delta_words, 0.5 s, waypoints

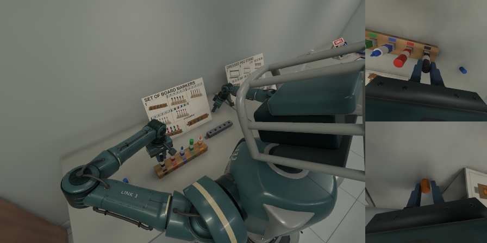R 231 788 916, -27 95 14, -45 1 -89, 25. L -102 680 432, 0 100 0, -83 0 -56, 20. Base. Camera 811, 0 71 71, 100 0 0

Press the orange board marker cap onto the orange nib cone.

R down 3 tipaway 0 close 11 L down 9 ccw 1 close 6 B500500500
